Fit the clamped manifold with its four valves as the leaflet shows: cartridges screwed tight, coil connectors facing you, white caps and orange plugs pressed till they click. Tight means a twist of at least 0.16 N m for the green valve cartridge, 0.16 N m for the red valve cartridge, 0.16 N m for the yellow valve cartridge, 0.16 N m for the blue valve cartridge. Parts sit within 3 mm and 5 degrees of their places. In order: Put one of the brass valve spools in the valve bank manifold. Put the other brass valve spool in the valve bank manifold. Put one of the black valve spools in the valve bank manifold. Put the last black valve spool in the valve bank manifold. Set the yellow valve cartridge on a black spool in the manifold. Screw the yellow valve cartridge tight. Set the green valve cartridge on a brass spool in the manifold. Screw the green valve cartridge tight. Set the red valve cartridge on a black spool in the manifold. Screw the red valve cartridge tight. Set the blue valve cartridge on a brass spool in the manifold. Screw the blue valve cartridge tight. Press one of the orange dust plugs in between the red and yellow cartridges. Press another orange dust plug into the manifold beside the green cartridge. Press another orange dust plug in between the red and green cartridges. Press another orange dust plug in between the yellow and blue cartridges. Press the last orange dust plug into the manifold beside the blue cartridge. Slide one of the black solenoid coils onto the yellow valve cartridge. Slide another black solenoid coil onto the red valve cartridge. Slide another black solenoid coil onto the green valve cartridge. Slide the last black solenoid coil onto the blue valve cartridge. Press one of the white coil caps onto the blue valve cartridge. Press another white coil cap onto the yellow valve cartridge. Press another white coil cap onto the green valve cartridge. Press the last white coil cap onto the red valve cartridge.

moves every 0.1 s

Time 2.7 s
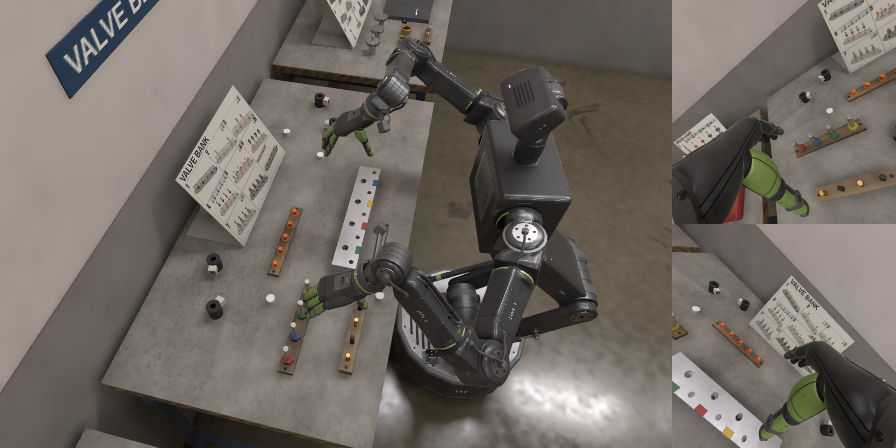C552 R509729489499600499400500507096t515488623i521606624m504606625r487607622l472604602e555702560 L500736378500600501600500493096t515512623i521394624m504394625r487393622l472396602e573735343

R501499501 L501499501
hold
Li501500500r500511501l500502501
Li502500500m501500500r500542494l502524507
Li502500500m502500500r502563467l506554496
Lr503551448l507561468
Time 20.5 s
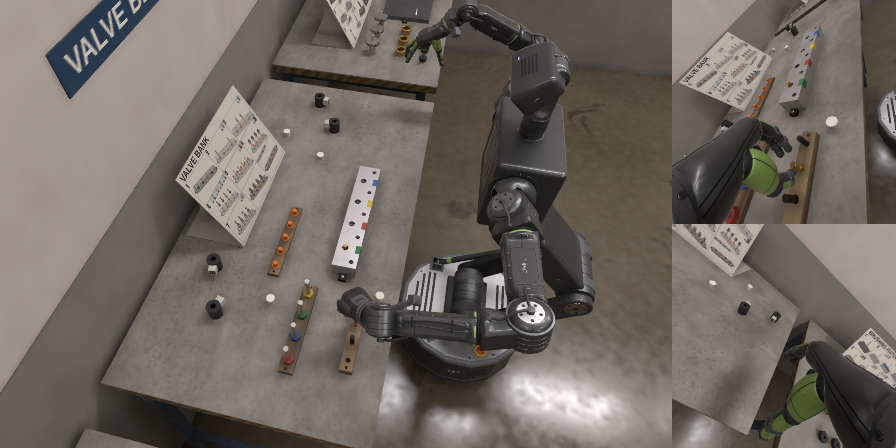C552 R578745619499600500403500524096t515488623i523606624m506606625r490540566l479539560e668733613 L514780393498600505545505411024t515473624i524434625m506433625r490460566l479461560e595720357

L499501500t500497500i500505500m500505500
L498507500
L497514499t500497500i500505500m500505500
L498516499t500497501i500505500m500505500
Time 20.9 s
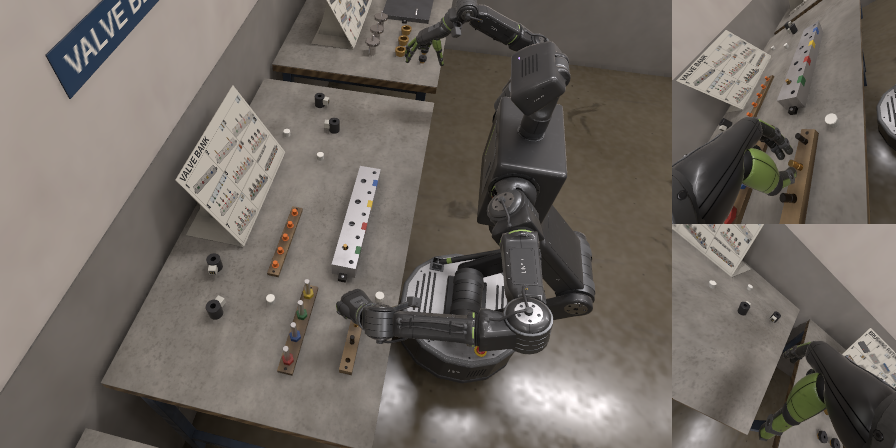C552 R578745619499600500403499524096t515488623i523606624m506606625r490540566l479539560e668733613 L514784393498600504545505411017t516470624i524438625m506438625r490460566l479461560e594721357

L499513499i500505500m500505500
L499507500t499496500i500506500m500505500
Lt499494500i500506500m500505500
Lt500494500i500506500m500505500
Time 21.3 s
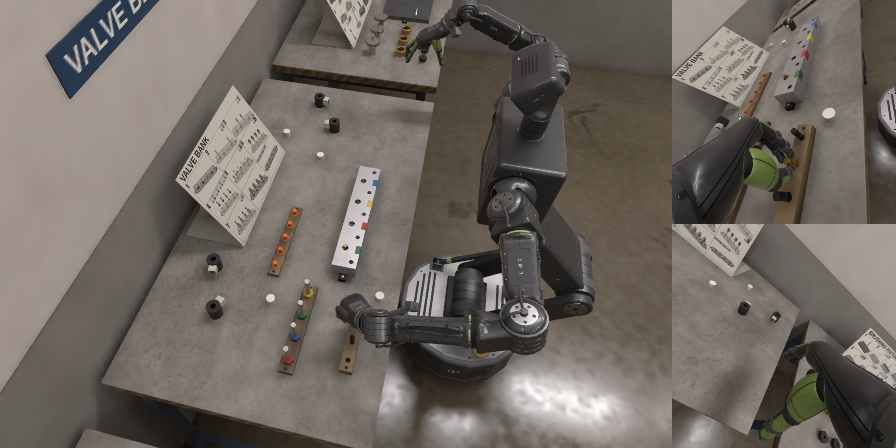C552 R578745619499600500403500524096t515488623i523606624m506606625r490540566l479539560e668733613 L514787392498600504545505411007t515466625i524445626m506444625r490460566l479461560e593722357

Lt500499500i500505500m500503500
L500500500t501496498i499502498m500502498l500500499
Lt501491496i498504497m500503497r500500498l500500497
Lt501488496m500504498r500500497l501500497
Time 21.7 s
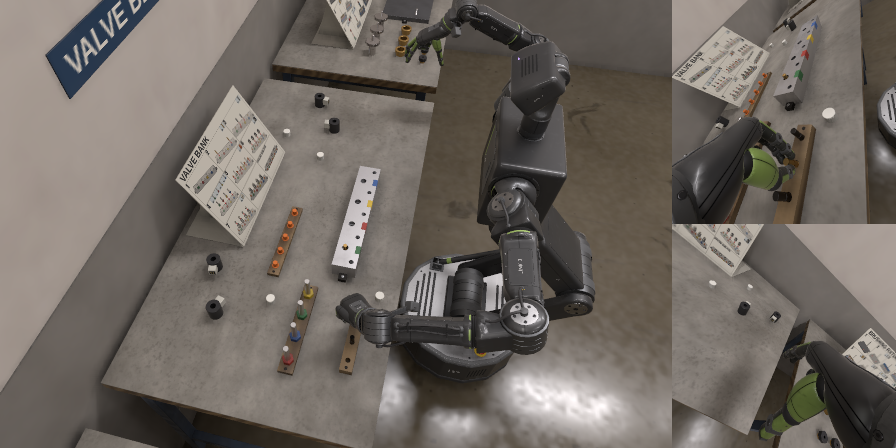C552 R578746619499600500403500524096t515488623i523606624m506606625r490540566l479539560e668733613 L514787392498600504545505411004t515465624i524447625m506445625r490460565l478461559e593721357

Lt501493498i499503499m500502499r500500497
Lm500503499r500500497l501499498
Lr500500497l500500498
Lr500500497l500500498
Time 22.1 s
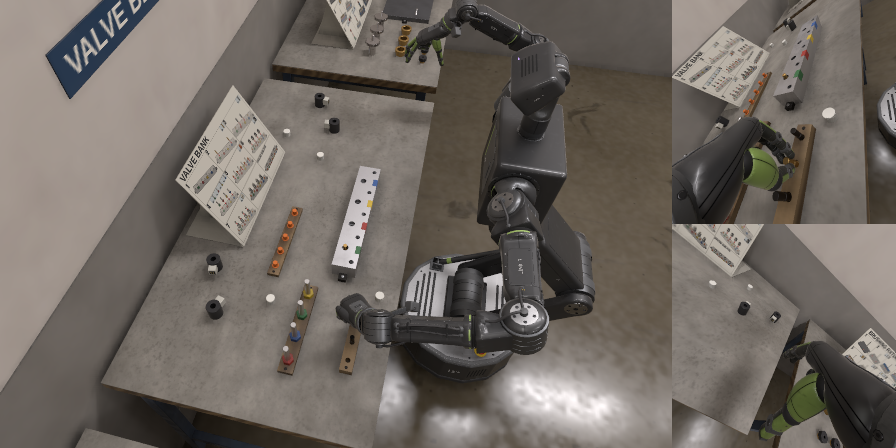C552 R578745619499600500403500524096t515488623i523606624m506606625r490540566l479539560e668733613 L514787392498600504545505411004t515464624i524446626m506445625r490460561l479460556e593721357

Lr500499497l500500498
hold
L499499501
Lt500494498r499499499l500499499
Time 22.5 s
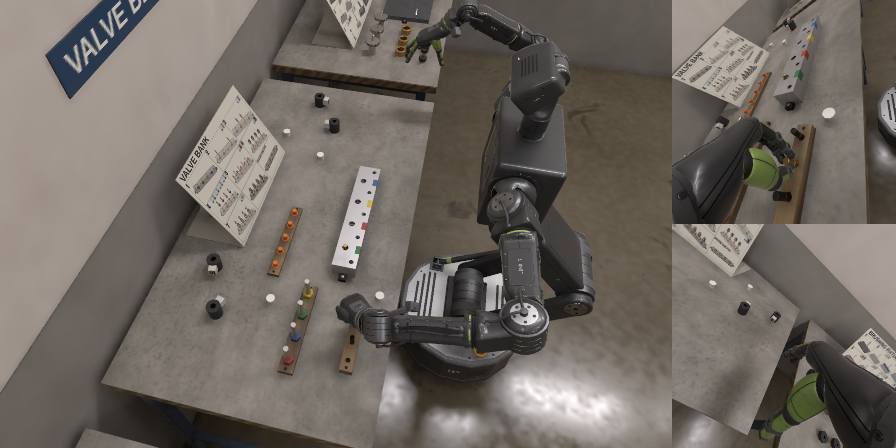C552 R578745619499600500403500524096t515488623i523606624m506606625r490540566l479539560e668733613 L514787392498600504545505411004t515464624i524446626m506445625r491459559l479460554e593721357

hold
hold
L500488500
L500476502
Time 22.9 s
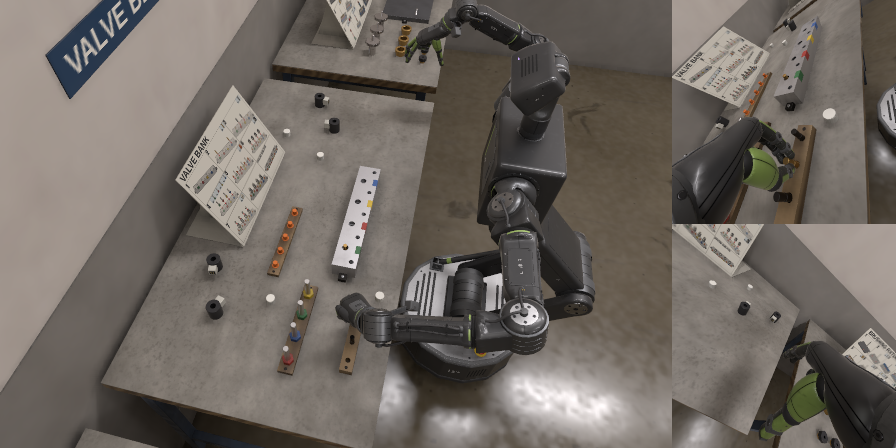C552 R577745619500600500403500524096t515488623i523606624m506606625r490540566l479539560e668733613 L513786393498600504545505411004t515464624i524446626m506445625r490459558l478459553e594721357

L501464509
L502459520500499500500
L502471538500498500500
L503489553501498500500
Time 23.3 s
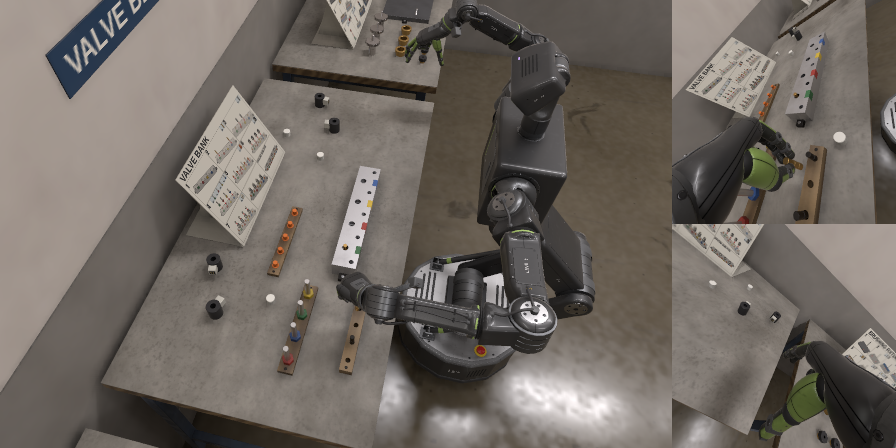C552 R578745619499600500403499524096t515488623i523606624m506606625r490540566l479539560e668733613 L514771402497600504546505411004t515464624i524446626m506445625r490459558l478459553e595720357

L503499559501498500500
L503499559501498501500
L503499560502497501500r500499499l500499499
L503499560502497501500m500504498
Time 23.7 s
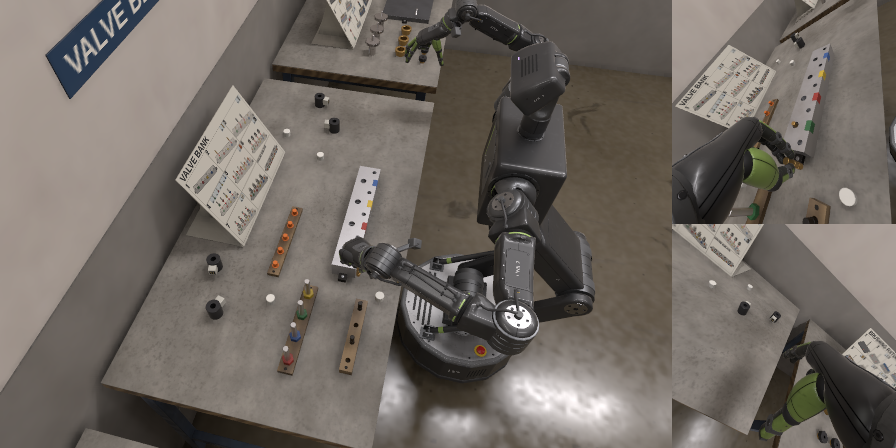C552 R578746619500600500403500524096t515488623i523606624m506606625r490540566l479539560e668733613 L516771428496600505548506413004t515464624i524446626m506445625r490458558l478459553e587726358

L503500559502497501500r500499499
L503500560502497501500t500493498i499504498r500499499e460526517
L503499560502496501500l500500499e457526523
L503498559502496501500t500492498e454526531
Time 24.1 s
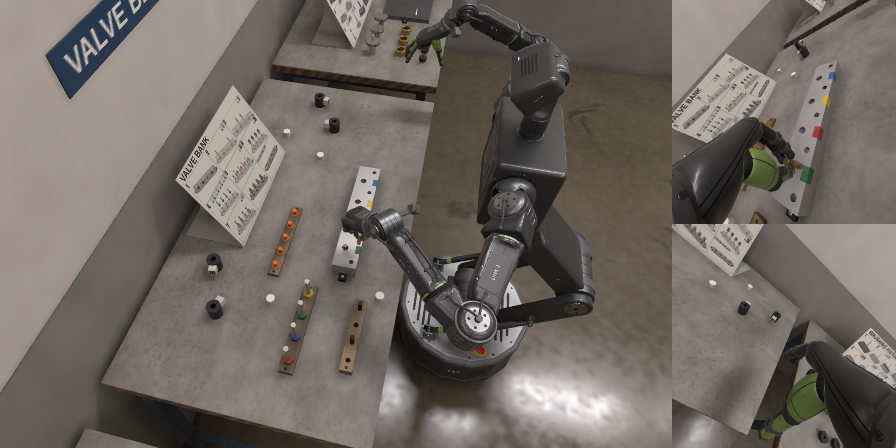C552 R577746619500600500403500524096t515488623i523606624m506606625r490540566l479539560e668733613 L518771454495600507552509415004t515464624i524446625m507445625r490457557l478458552e569738366

L503500558502497500500i499505499m499504498
L503499558502497501500t500491498r500500499
L504499559502497501500
L504499559502497501500
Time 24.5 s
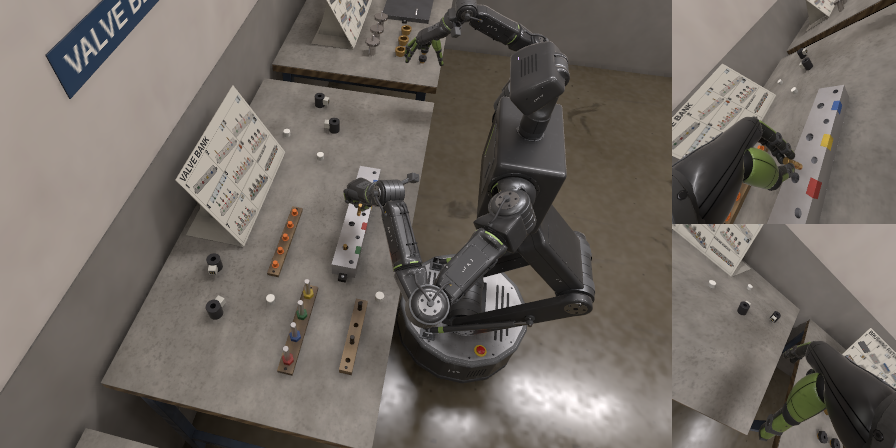C552 R577746619500600500403500524096t515488623i523606624m506606625r490540566l479539560e668733613 L519771480494599509555511417003t515464624i524447626m506445625r490457556l478458551e550749384

L504499559
L504499558501498501500
L504499555501498501500
L504501549501498501500
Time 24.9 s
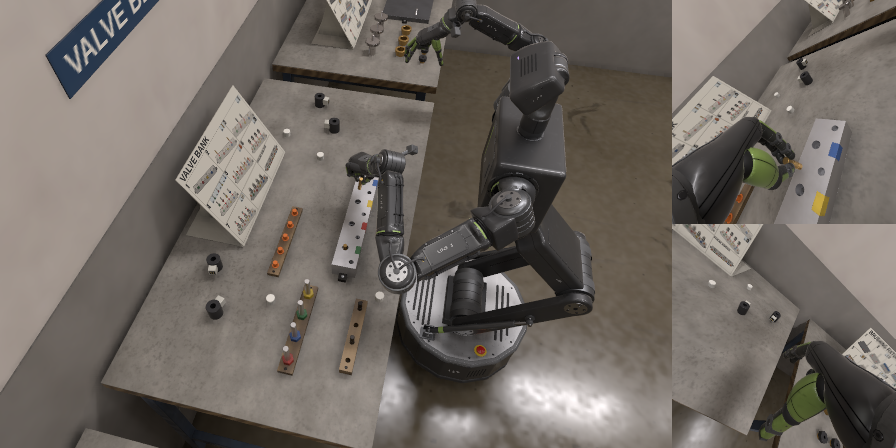C552 R577746619500600500403500524096t515488623i523606624m506606625r490540566l479539560e668733613 L521771506493599510558512419003t515464624i524447626m506445625r490457556l478458551e537753409

L503505534
L502508518
L501506505
L501502500
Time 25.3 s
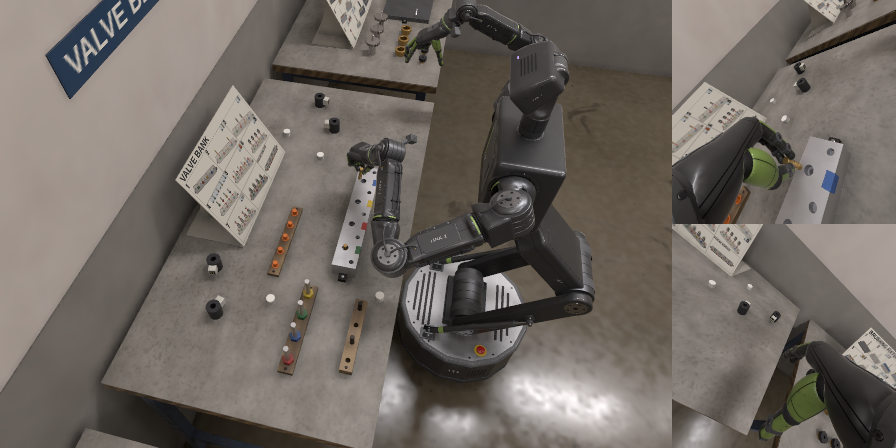C552 R577746619500600500403500524096t515488623i523606624m506606625r490540566l479539560e668733613 L522774516492599510558513420003t515464624i524447626m506445625r490457556l478458551e535755419

L501499499501500500500
L501499499
L501499499501500501500
L502500498
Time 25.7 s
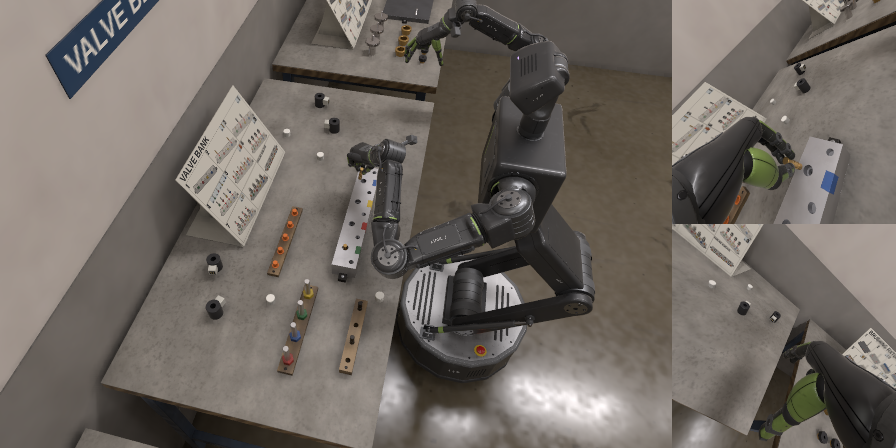C552 R577746619500600500403500524096t515488623i523606624m506606625r490540566l479539560e668733613 L522774516492599511558514420003t515464624i524447626m506445625r490457556l478458551e535756419

L504502497502500502500
L505502496504500502500
L505502496504500502500
L505502497503500502500
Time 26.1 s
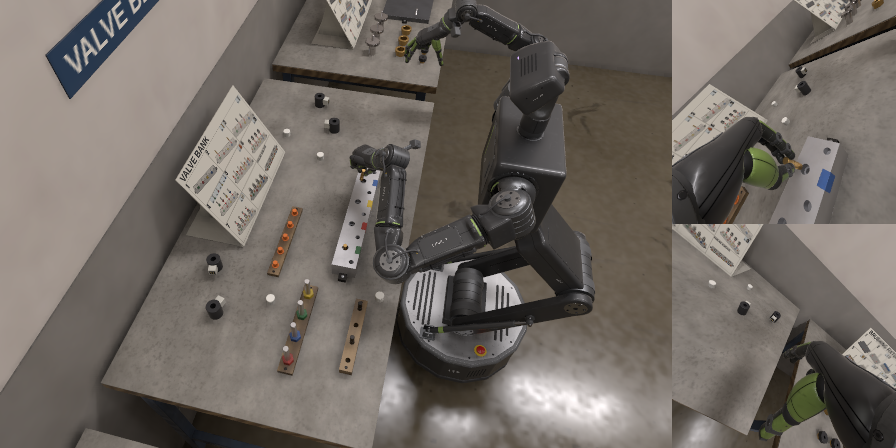C552 R577746619500600500403500524096t515488623i523606624m506606625r490540566l479539560e668733613 L524775515489598516558519421003t515464624i524447626m506445625r490457556l478458551e536758416

L506502498503500502500
L506502497503500502500
L504503497502500501500
L501504498
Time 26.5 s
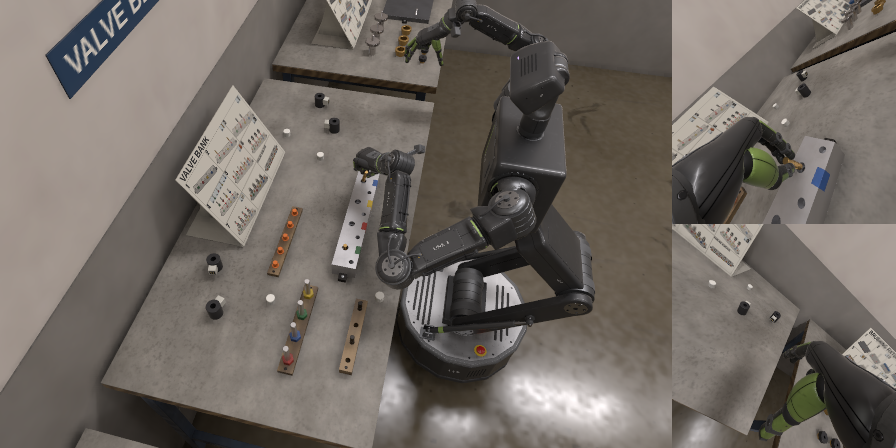C552 R577746619500600500403500524096t515488623i523606624m506606625r490540566l479539560e668733613 L526776515486597519558524422003t515464624i524447626m506445625r490457556l478458551e538761414

L501505499
L500505500
L500504500e500500498
L500503499
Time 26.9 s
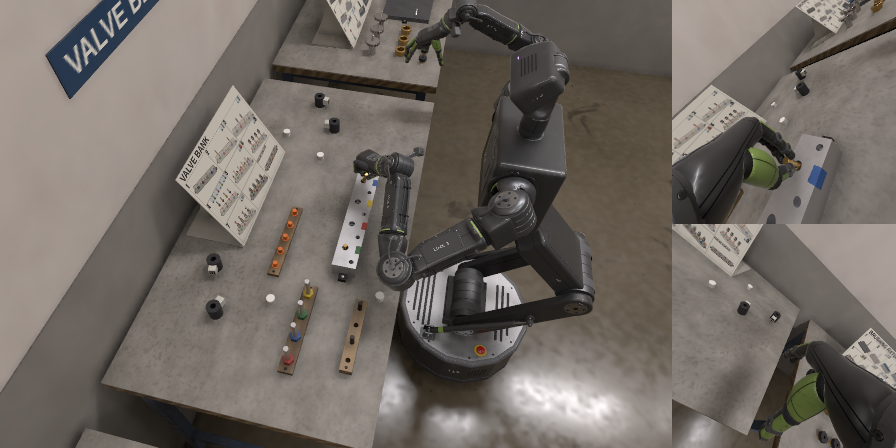C552 R577746619500600500403500524096t515488623i523606624m506606625r490540566l479539560e668733613 L526779515487597520557524422003t515464624i524447626m506445625r490457556l478458551e539761414

L500502498
L500502498
L501502499
L501501499t499492497i499505498
